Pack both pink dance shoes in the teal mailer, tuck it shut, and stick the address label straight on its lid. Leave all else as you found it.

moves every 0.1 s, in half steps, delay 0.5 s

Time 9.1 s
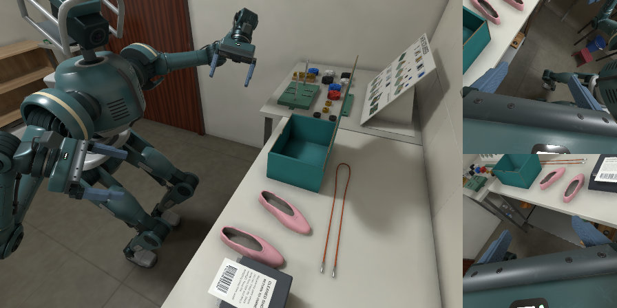C540 R432599350579556525521514403110e348632331 L491585443469566432405479523110e475594532

hold
B504502498
B513506493
B526513486
B539519480
B549523475
B555525472
B558526471
B556526472
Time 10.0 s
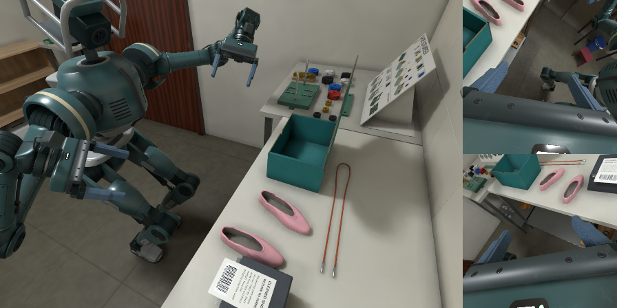C540 R434599349580555524520514403110e349632332 L494585442468566432405479524110e478594531

B551524474
B542520478
B532515483
B519509490
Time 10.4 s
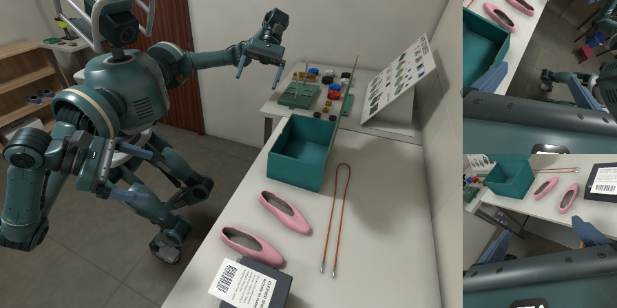C540 R451599347581555518512514402110e366632337 L519585435462566435408479532110e512594524

hold
hold
hold
hold
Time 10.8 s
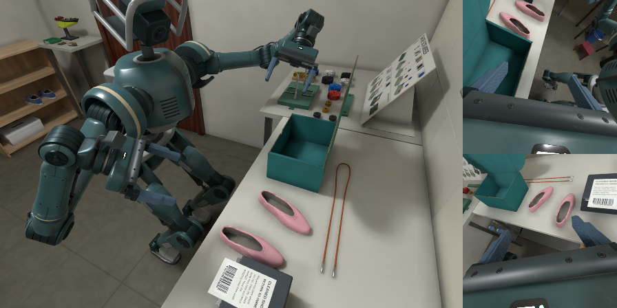C540 R464599345582556513506514401110e376632340 L537586428458566438410479538110e533594519

hold
hold
hold
hold
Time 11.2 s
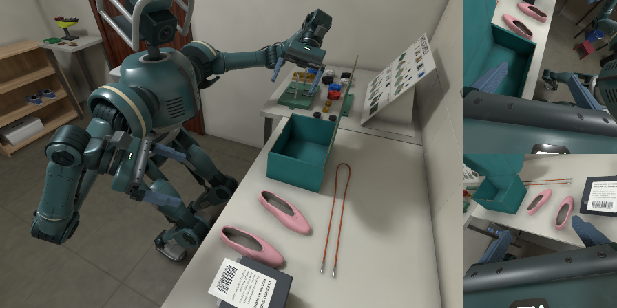C540 R465599344582556512505514401110e379632341 L539585427458566438410479539110e539594517

R503502500503500500500
R506504503504500501500e508502497
R511504506507500501500e516504496
R516506507508500503500e520506494
R518508510513502504500e523506494
R521508513514502506500e525506491
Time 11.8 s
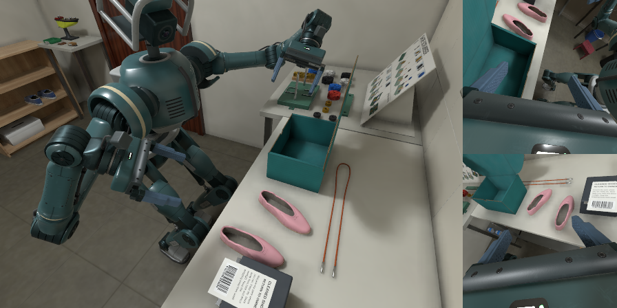C540 R466599345582556512505514401110e380632341 L540585427458566438410479539110e539594517

R527510516517500506500e533506490
R531510520517500506500e538506490
R534510523517500508500e544506490
R537510525518500510500e548502489
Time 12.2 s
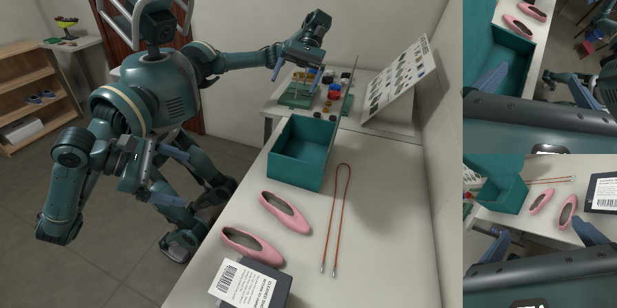C540 R469601346581556515504521402110e383633340 L540585427458566438410479539110e539594517

R540510531517500511500e552500487
R541510535516500513500e557496486
R542508540516502516500e559490486
R544508541514502517500e562486486
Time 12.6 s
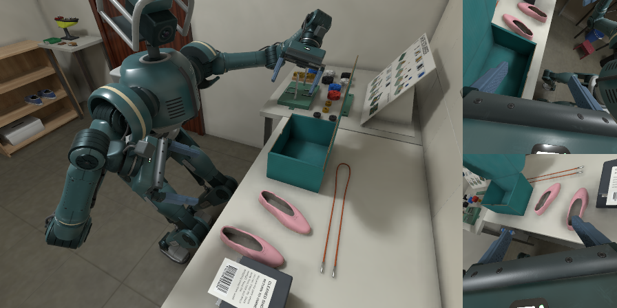C540 R474602349579558521503531405110e389634338 L540585427458566438410479539110e539594517

R544506544511502517500e565482486
R544506547507502518500e565476486
R541508547506504520500
R537508545501506521500
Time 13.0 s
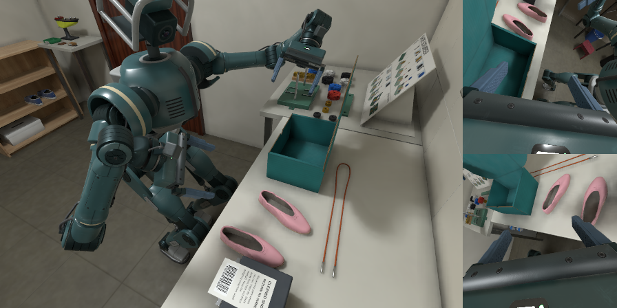C540 R482604356574562528499542409110e399633335 L540585427458566438410479539110e539594517

R534508545499508521500e562460489
R531508542494510520500e558452490
R530510538492512520500e552448490
R527510532489514520500e552444493
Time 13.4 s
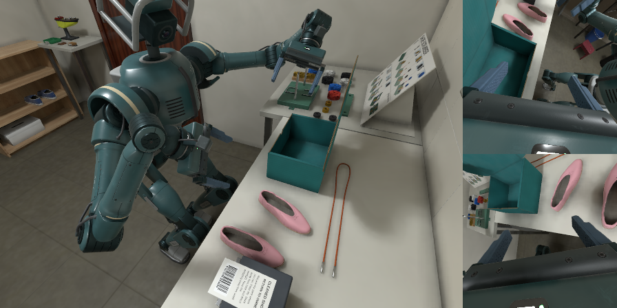C540 R492606365565569531491548413110e413630332 L540585427458566438410479539110e539594517

R523512525486516517500e547442496
R520510520483518514500e544442499
R517510511482520513500e535438499
R516508504482522510500e533442501
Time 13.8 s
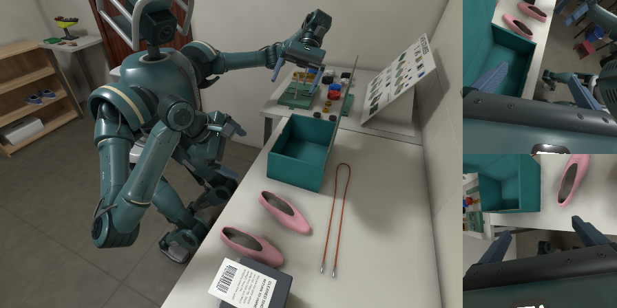C540 R499608374556579525478544413110e426621330 L540585427458566438410479539110e539594517

R513508499480522509500e528442503
R510506493480522506500e521442504
R508502489480522503500e516442504
R508500486480522500500e514448506 Le500494503
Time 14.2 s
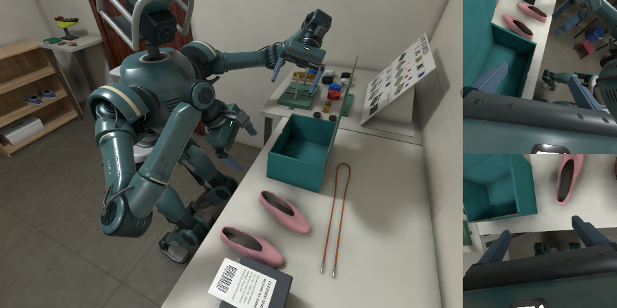C540 R503610379548587509463530412110e436609329 L540585427458566438410479539110e539594517

R506502483482520501500e513454507
R504498482483518500500e510460507
R503496483484516499500e509462508
R504498484487514499500e507472507
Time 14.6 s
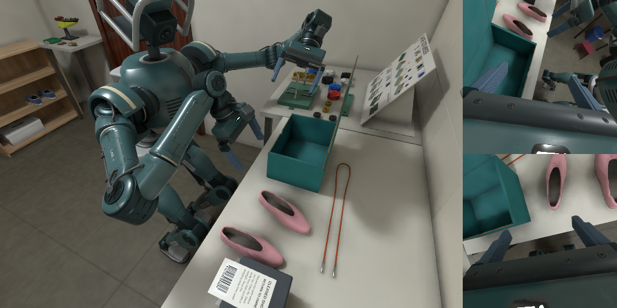C540 R506611378543589489447515416110e442597329 L540585427458566438410479539110e539594517

R503498486490512499500e503478503
R501498490493508499500e501480504
R500498494496506499500e500484503
R500498497
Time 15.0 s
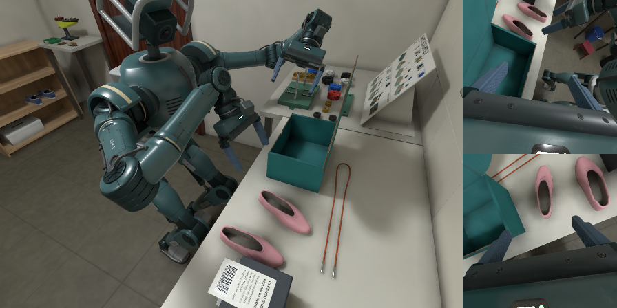C540 R507611375541587471436504423110e445587331 L540585427458566438410479539110e539593517

hold
hold
hold
R507504499500500500460 L518506524496486496460
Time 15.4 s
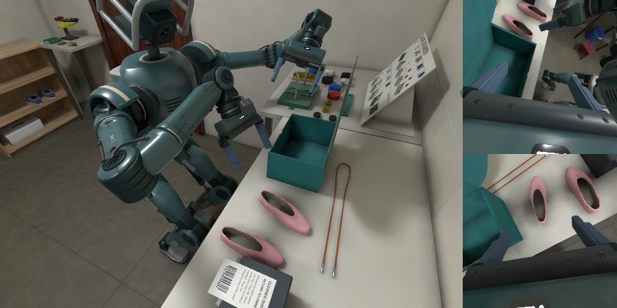C540 R508611372539584462430500428110e446581332 L540586427458566438410479539110e539593517

R514508497500500500460e503494503 L535510549494470492460
R517508500500498500460e501486504 L548512565493464490460
R517506500500498500464e501484504 L547512564493464490460
R517508497e503486506 L545514562491464489460
R518508499e504490504 L545514562491464489463
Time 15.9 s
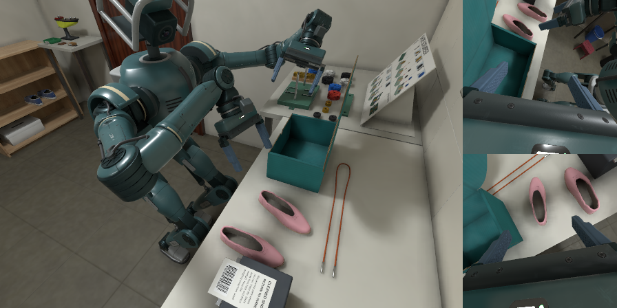C540 R508611372539584462430500429110e445581332 L540585427458566438410479539110e539593517

R517508500e506490506 L547512564491464492500
R516508499e506490506 L547512564491464492500
R516508499 L547510564493464490500
R517508497 L545510565493466490500
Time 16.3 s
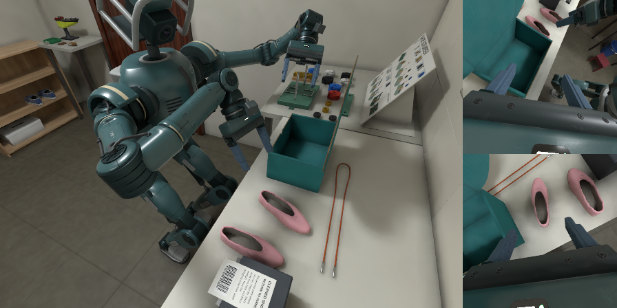C540 R511612371539584462430500429083e446579332 L548588439477565427403486518079e534596534

R517510497 L545512565493466490500
R516508499 L544512561493466490500
R510504499 L528506540496478493500
hold
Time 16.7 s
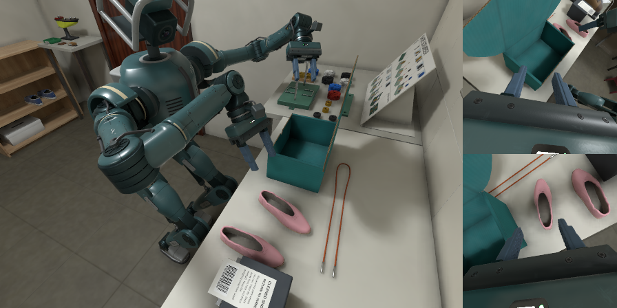C540 R514614371539584462430500429065e447576333 L558591452502561421401493492043e523596550

hold
hold
hold
hold
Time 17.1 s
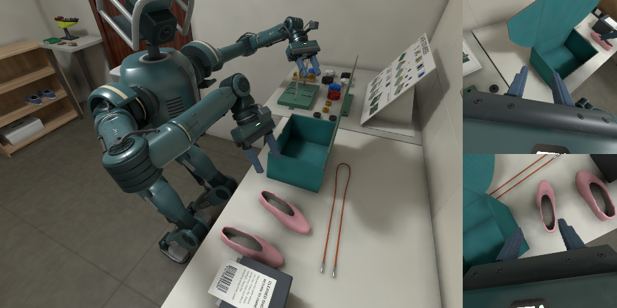C540 R518616371539584462430500429065e448577334 L568593465526555421405499468042e511594563

R506528492507496510464
R513556484517490520500
R516570479521488524500
R517566480520490523500
R516562482517492520500
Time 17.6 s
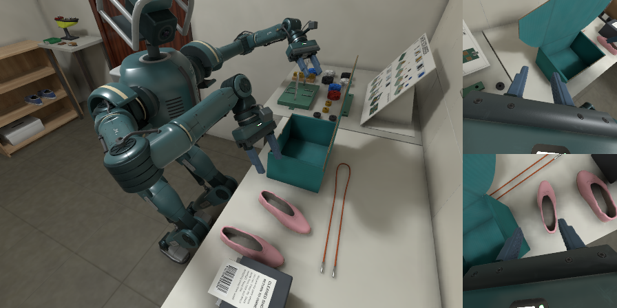C540 R518616371539584462430500429065e449577334 L569593467530555422407500464042e509593564

R513560484514492514500
R510556487509494508500
R510552490504498504500
R511548491
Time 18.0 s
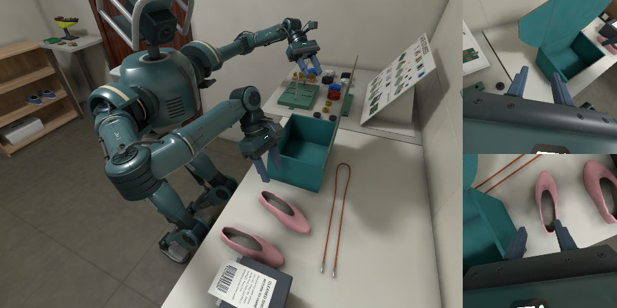C540 R520625368531591472434499425045e448582333 L569593467530555422407500464042e509593564

R511544491
R507528496500500500500
hold
R500502500
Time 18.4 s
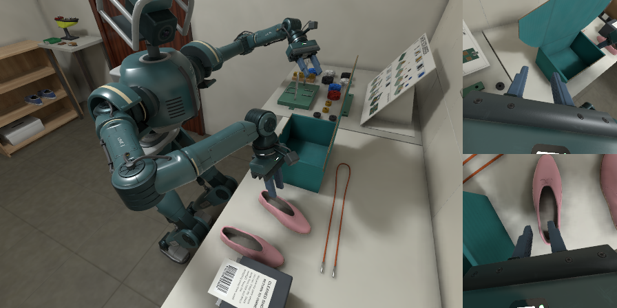C540 R523638364521596483438500421029e448589332 L569593467530555422407500464042e509593564

R500502500500500500472
hold
hold
hold
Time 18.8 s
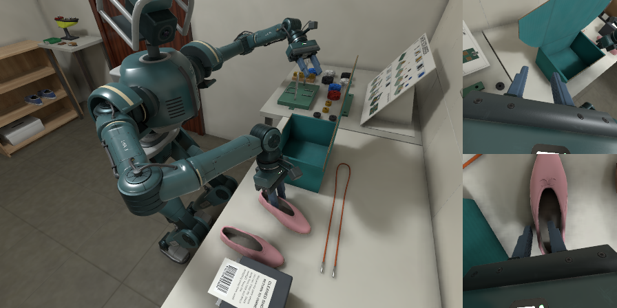C540 R525646363520597484438500421029e449593333 L569593467530555422407500464042e509593564

hold
hold
hold
hold
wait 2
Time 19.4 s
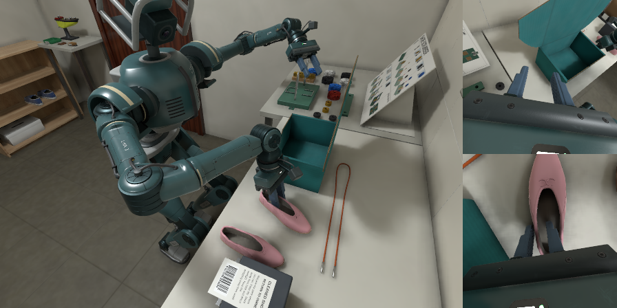C540 R525646363520597484438500421020e449593333 L569593467530555422407500464042e509593564

hold
hold
R500464500500498500509
R497430500500496500500e496460499
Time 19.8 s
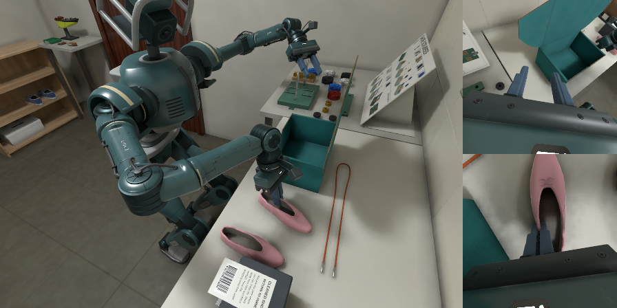C540 R525646363520597484438500421003e449593333 L569593467530555422407500464042e509593564

R489422500500486500500
R480440500500474500500
R475452497500466500500
R470456499500464500500
R469462500500462500500
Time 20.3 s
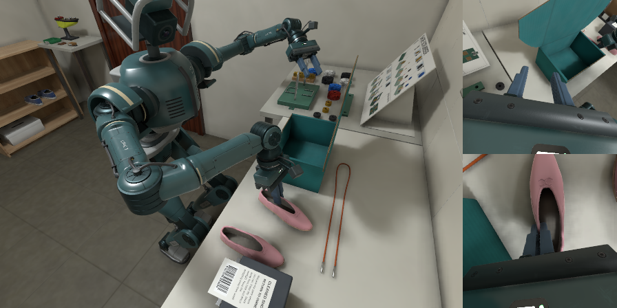C540 R525642363520597484439500421004e449592333 L569593467530555422407500464042e509593564

R470462499500460500500
R472462500500460500500
R475464506500462500500
R482470510500462500500
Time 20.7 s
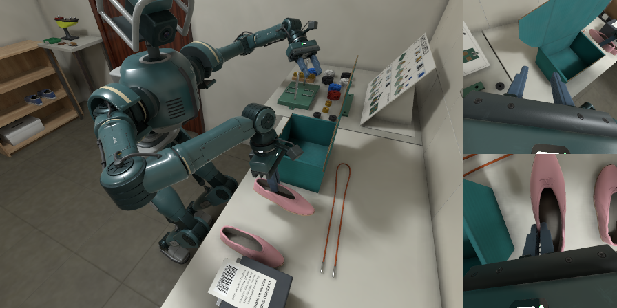C540 R520630363523597488455500411004e445586331 L569593467530555422407500464042e509593564

R490474518499460499500
R501478527499460499500
R511482537500462500500
R520488542500462500500
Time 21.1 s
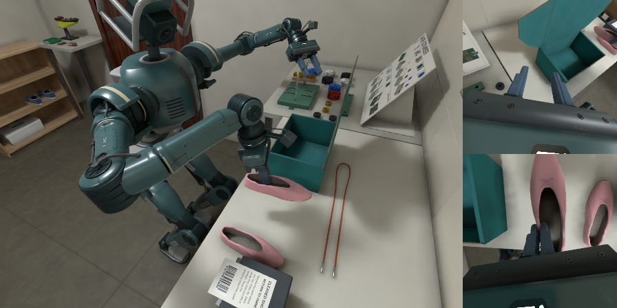C540 R514622363525597495482500402004e438584328 L569593467530555422407500464042e509593564

R524492549500462500500
R528494551500462500500
R530494552500462500500
R531496551501460499500
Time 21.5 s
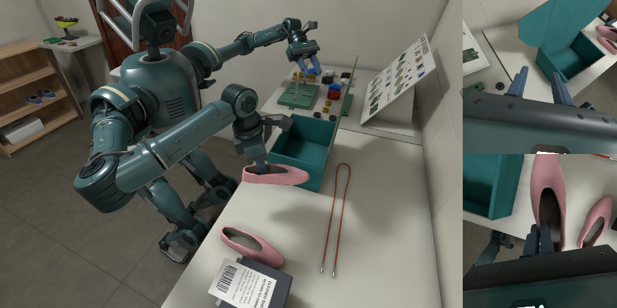C540 R513616367526597502510500401004e436583327 L569593467530555422407500464042e509593564

R535496549501460499500
R543498548501462499500
R548500548499462499500
R552504547499462499500
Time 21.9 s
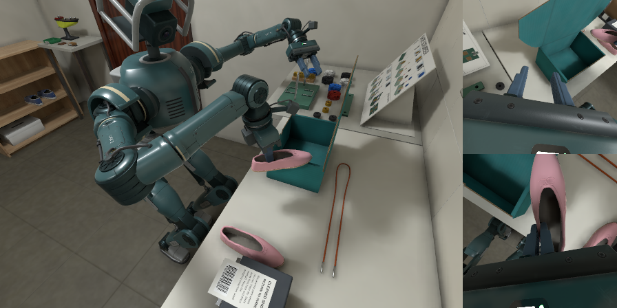C540 R518615377523597509537500407004e444582331 L569593467530555422407500464042e509593564

R558506544499462499500
R564508544501462499500
R567508544501460499500
R568508542500460497500
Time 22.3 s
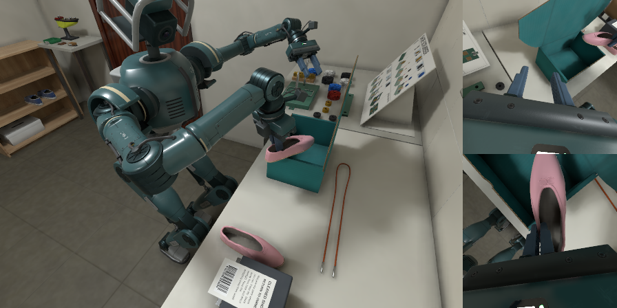C540 R526614388520597516562501421004e454582337 L569593467530555422407500464042e509593564

R564506538499464499500
R540504525499478499500
R516500510
hold
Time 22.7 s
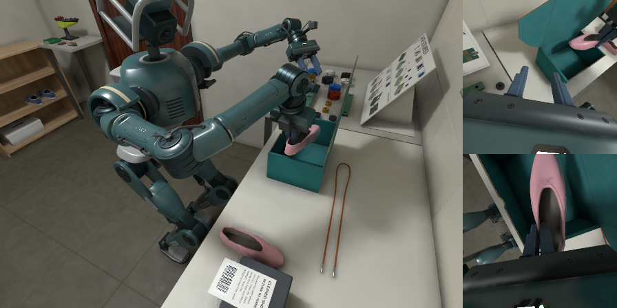C540 R539616397514597521581501442004e466583347 L569593467530555422407500464042e509593564

hold
hold
hold
R506544497
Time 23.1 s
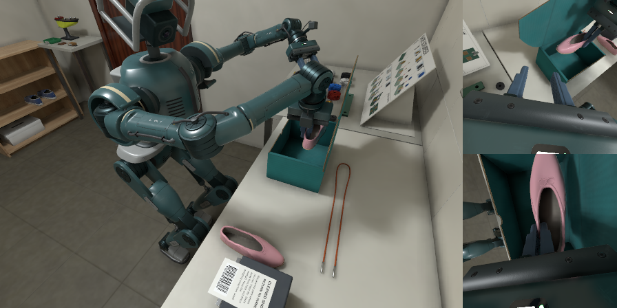C540 R549617404510597523592500460004e477582361 L569593467530555422407500464042e509593564

R511586494
R508610494
R503600497
R500588500
R500570500500500500515
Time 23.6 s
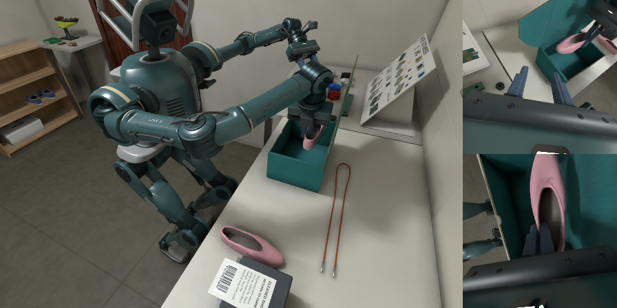C540 R549617403511597523592500460004e477582361 L569593467530555422407500464042e509593564

R500540500
hold
R500500500
hold
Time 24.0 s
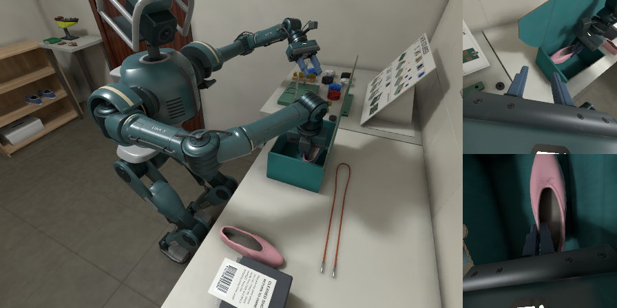C540 R551640403510597524592500460004e476595360 L569593467530555422407500464042e509593564

hold
R496456499
R492414497
R492388497
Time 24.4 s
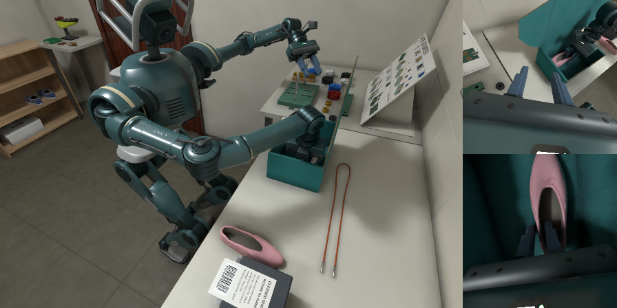C540 R551646403510597523592500460019e476597360 L569593467530555422407500464042e509593564

R489396497500500500540
R482406493501504499540
R470422487501510499540
R455450477503522497536
R442472470503530494500e448486434
